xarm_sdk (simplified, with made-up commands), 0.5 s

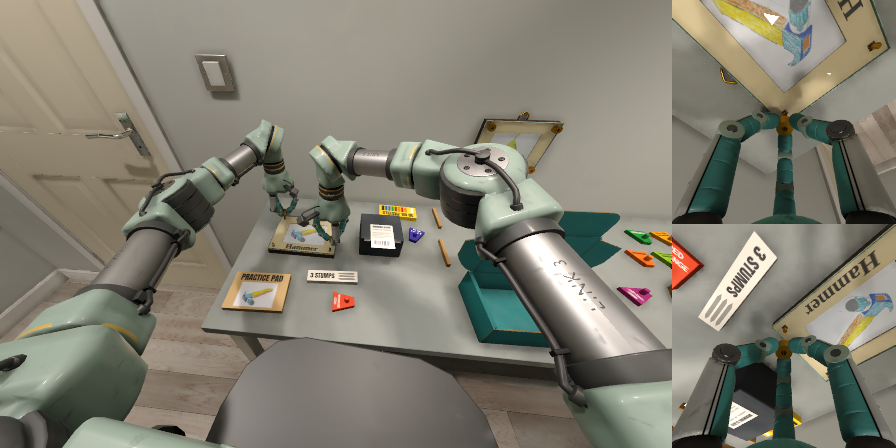R 543 104 68, 0 0 -100, 92 38 0, 14, tips 0 -16 146, 13 7 146, -13 8 145. L 651 290 57, 1 0 -100, -99 14 -1, 14, tips 0 15 146, 13 -7 146, -14 -7 146. Base. Camera 110 17 524, 73 13 -67, 17 -98 0
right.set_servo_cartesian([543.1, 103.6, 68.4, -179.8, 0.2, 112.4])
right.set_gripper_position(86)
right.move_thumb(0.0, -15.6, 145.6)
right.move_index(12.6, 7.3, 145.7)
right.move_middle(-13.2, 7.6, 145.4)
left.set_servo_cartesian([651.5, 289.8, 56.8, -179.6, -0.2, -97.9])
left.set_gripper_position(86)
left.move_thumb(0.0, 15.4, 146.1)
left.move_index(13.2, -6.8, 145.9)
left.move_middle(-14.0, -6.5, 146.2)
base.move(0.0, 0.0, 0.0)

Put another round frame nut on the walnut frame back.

right.set_servo_cartesian([543.1, 103.6, 68.5, -179.8, 0.2, 112.4])
right.set_gripper_position(0)
right.move_thumb(0.0, -8.9, 142.5)
right.move_index(2.6, 3.1, 140.7)
right.move_middle(-3.2, 2.5, 140.3)
left.set_servo_cartesian([649.9, 288.5, 41.9, -179.6, -0.2, -97.9])
left.set_gripper_position(0)
left.move_thumb(0.0, 6.6, 142.1)
left.move_index(4.4, -0.8, 141.0)
left.move_middle(-5.9, -0.6, 141.3)
base.move(0.0, 0.2, 0.0)
